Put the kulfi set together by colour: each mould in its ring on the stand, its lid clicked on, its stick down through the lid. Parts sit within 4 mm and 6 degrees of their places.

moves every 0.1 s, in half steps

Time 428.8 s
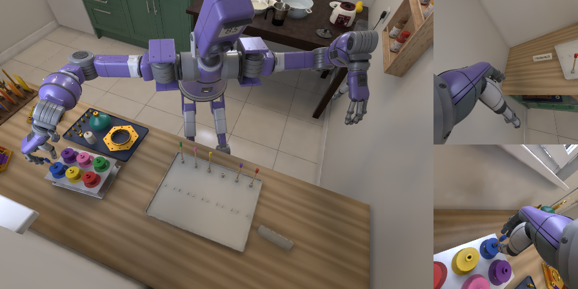C556 R353694362500600499409500459027t515525625i524568626m506567626r490540565e375655448 L623649397500600500484500599096t515512623i521394624m504394625r487393622e627652475

hold
hold
Rt500501500
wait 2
R500496500500498500500
R500476500500492500500
R502454499500482500500
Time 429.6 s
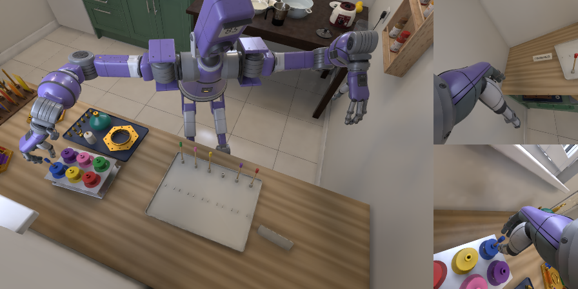C556 R353690362500600499411500455027t515526625i524568625m506568626r490540566e375655448 L623649397500600500484500599096t515512623i521394624m504394625r487393622e627652475

R516448498500472500500e499506502
R533452493500466500500
R555472487500464500500
R570488483500462500500
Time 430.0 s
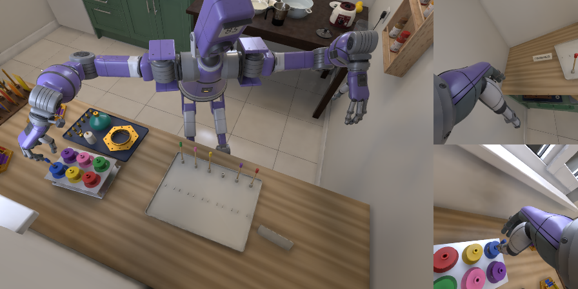C556 R361682360500600499425499434027t515526625i524568625m506568626r490540566e375655449 L623649397500600500484500599096t515512623i521394624m504394625r487393622e627652474

R576496484502462499500
R578498483500460500500
R576498484500462500500
R578498483500462500500
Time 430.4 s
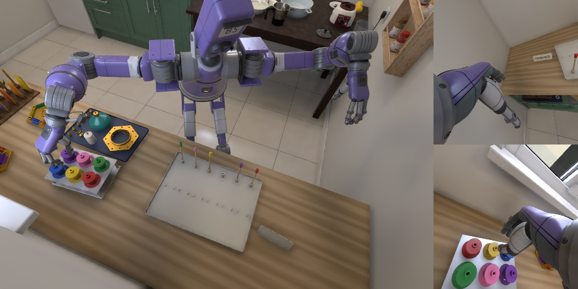C556 R378682356499600500447499415027t515526625i524568625m506568626r490540566e375655449 L623649397500600500484500599096t515512623i521394624m504394625r487393622e627652474

R578498483499462498500
R581498484499462498500
R581498486500462500500
R582498490500462500500
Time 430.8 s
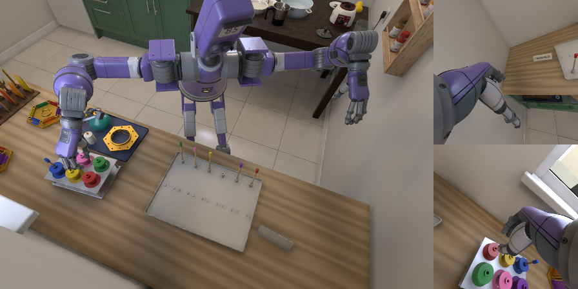C556 R394681354499600499470499405027t515526625i524568625m506568626r490540566e376655445 L623649397500600500484500599096t515512623i521394624m504394625r487393622e627652474

R583498494501462498500
R588498497501460498500
R591498500500462500500
R590498505500462500500
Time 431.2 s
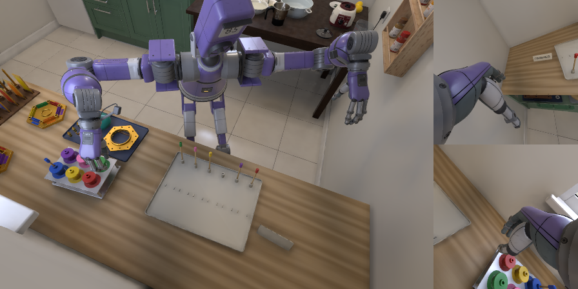C556 R415681353499600500501500400027t515526625i524568625m506568626r490540566e376654440 L623649397500600500484500599096t515512623i521394624m504394625r487393622e627652474

R593498508500462500500
R598496511499462498500
R599496515499462498500
R598498517500462500500
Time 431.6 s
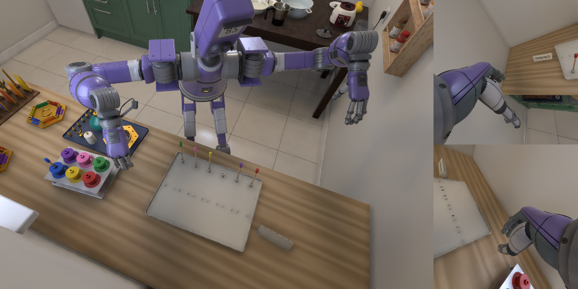C556 R436680356500600499530499404027t515526625i524568625m506568626r490540566e378655432 L623649397500600500484500599096t515512623i521394624m504394625r487393622e627652474

R603498520500462500500e517496448
R605498521502462499500e519490447 Le499498504
R606500525502462499500
R607498529500462500500
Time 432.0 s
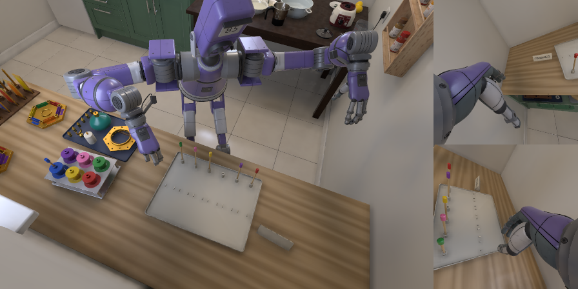C556 R458680361499600500555500417027t515526625i524568625m506568626r490540566e382653420 L623649397500600500484500599096t515512623i521394624m504394625r487393622e627651475

R608498531499462498500
R607498529499462498500
R605498530500464500500e551488426
R608498531502464499500e559486426
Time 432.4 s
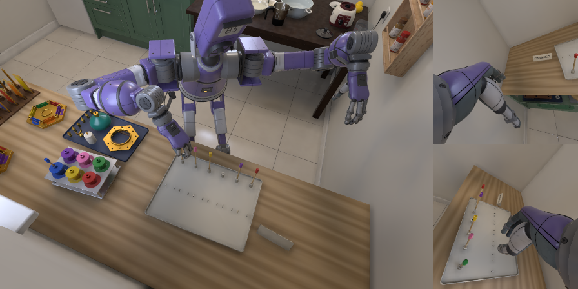C556 R481679368499600499576500435027t515526625i524568625m506568626r490540566e392652405 L623649397500600500484500599096t515512623i521394624m504394625r487393622e627652475

R605498530502464499500e564490429
R603500528499462498500e567494434
R587510524499464498500
R572520520499466498500
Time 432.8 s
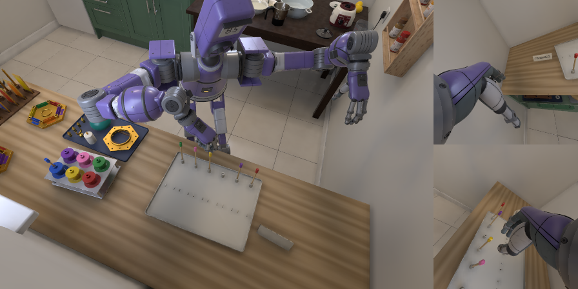C556 R502681374499600500591500458027t515526625i524568625m506568626r490540566e406650391 L623649397500600500484500599096t515512623i521394624m504394625r487393622e627652474

R542526511499474498500
R518528505500480500500
R504518501
hold
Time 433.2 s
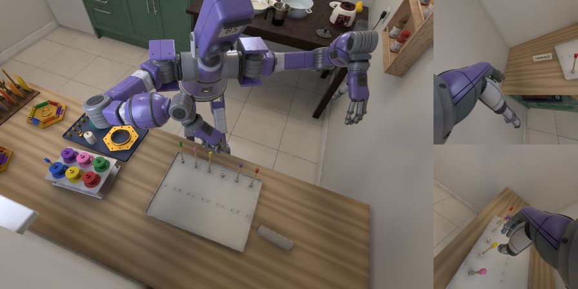C556 R506685375500600500595500469027t515526625i524568625m506568626r490540566e410654387 L623649397500600500484500599096t515512623i521394624m504394625r487393622e627652475

hold
hold
R497516503t500506500i500496501m500494500
R495532505
R495544505502498499500t500506500i500495500m500494500
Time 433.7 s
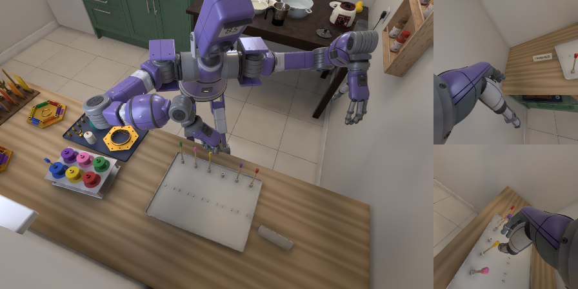C556 R505688376500600500595500469020t515530625i524565626m506564626r490540566e409655388 L623649397500600500484500599096t515512623i521394624m504394625r487393622e627652475

R497546503t500505500i500493500m500494500
R499542502t500505500i500493500m500494500
R500530500t500505500i500494500m500494500
R500514500t500505499i500493499m500494499
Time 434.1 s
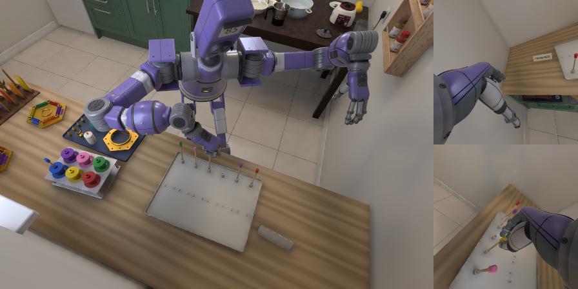C556 R505696376500600500595500470008t515535625i524559626m506558626r490540566e408660389 L623649397500600500484500599096t515512623i521394624m504394625r487393622e627652475

Ri500493499m500494499
R500500500t500504499i500497499m500498499
Rm500500499r500500498
Ri499499499
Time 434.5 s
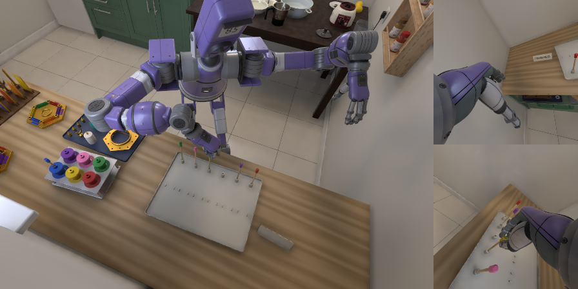C556 R505697376500600500595500470004t515536625i524555626m506554625r490540566e408660389 L623649397500600500484500599096t515512623i521394624m504394625r487393622e627652475

Rr500500497
hold
hold
R500484500e500482500
R500466500e501476498
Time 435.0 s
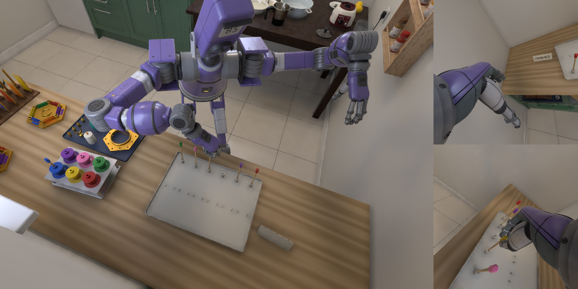C556 R505696376500600500595500470004t515537625i524556626m506555625r490540562e408659389 L623649397500600500484500599096t515512623i521394624m504394625r487393622e627652475

R500458500
R500458500500502500500
R500448500500504500500
R498436499500508500500t502504499
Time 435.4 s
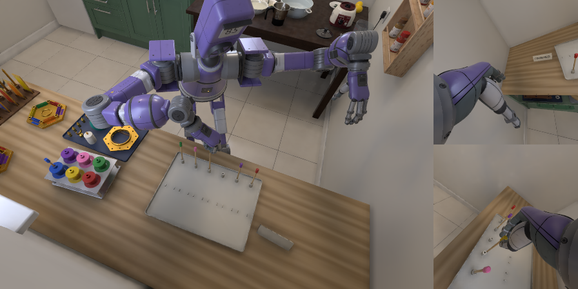C556 R505687376500600500595500468004t515537625i524556626m506555625r490540562e409654388 L623649397500600500484500599096t515512623i521394624m504394625r487393622e627652474

R487418497500516500500
R472408497500524500500e490446515
R449420495500530500500
R428440493500536500500
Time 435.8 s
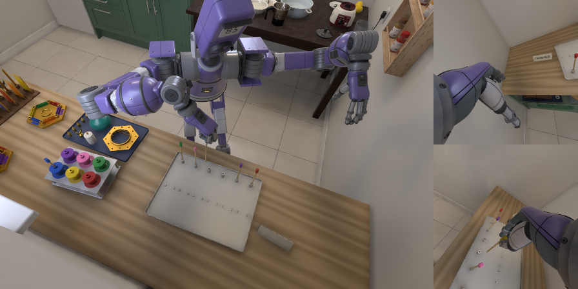C556 R501671375500600500590500456004t516537625i524557626m506555625r490540562e406645391 L623649397500600500484500599096t515512623i521394624m504394625r487393622e627652474

R414468490500538500500
R408486488500538500500
R404496489501538502500
R401500487501538502500
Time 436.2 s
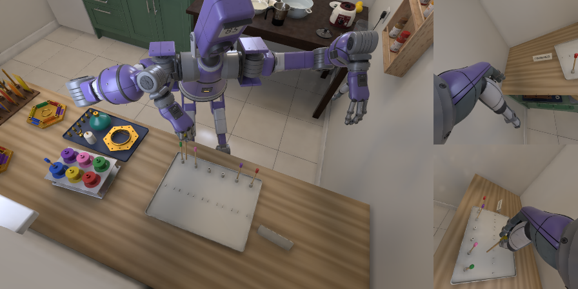C556 R479664373500600500571500430004t516537625i524557626m506555625r490540562e394645404 L623649397500600500484500599096t515512623i521394624m504394625r487393622e627652475

R404502489501538502500
R403502487500538500500
R404500489500538500500
R402500489501538502500
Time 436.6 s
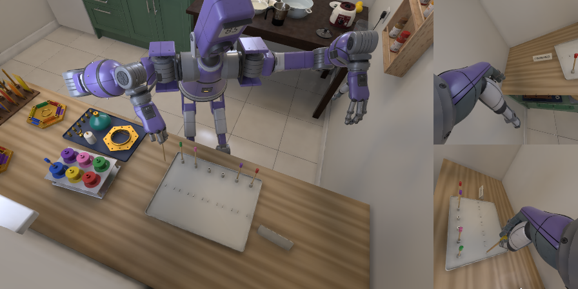C556 R459665370501600500549500413004t516537625i524557626m506555625r490540562e384649418 L623649397500600500484500599096t515512623i521394624m504394625r487393622e627652475

R401500487501538502500
R401502487501538502500
R404502489500538500500
R403500487500540500500
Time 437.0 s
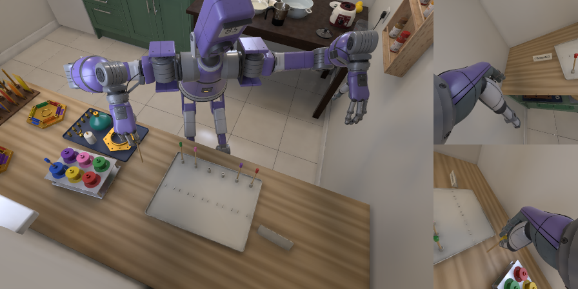C556 R440665368500600500526500404004t516537625i524557626m506555625r490540562e378652431 L623649397500600500484500599096t515512623i521394624m504394625r487393622e627652475

R401500487501540502500
R401502487501538502500
R401500487501538502500
R404500489501538502500e493508527
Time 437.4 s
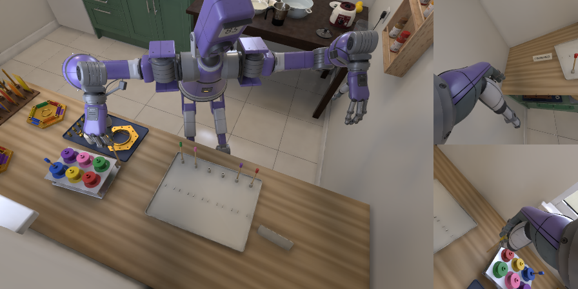C556 R419665365501600500498500400004t516537625i524557626m506555625r490540562e376654440 L623649397500600500484500599096t515512623i521394624m504394625r487393622e627652475

R402500489498538501500e496508522
R401502487498540501500e496508518
R403502487501538502500e498504509
R406500488501538502500e499502504
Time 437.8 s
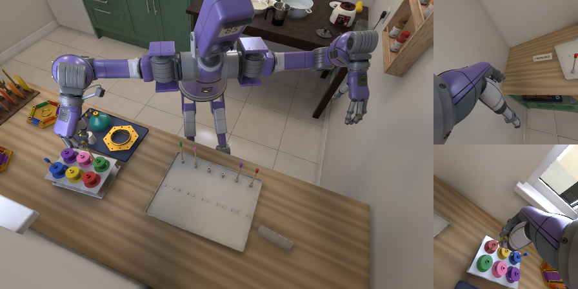C556 R395665362501600500466501406004t516537625i524557626m506555625r490540562e376655444 L623649397500600500484500599096t515512623i521394624m504394625r487393622e627652475

R408500490501536502500
R416502489499534502500
R433500491499526502500
R453500494500518500500
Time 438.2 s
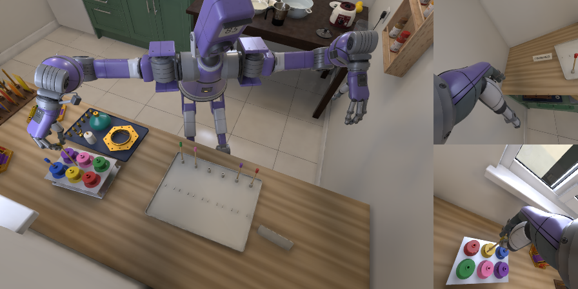C556 R377665360500600500444500417004t516537625i524557626m506555625r490540562e376655444 L623649397500600500484500599096t515512623i521394624m504394625r487393622e627652475

R474500497500510500500
R493500498
hold
hold
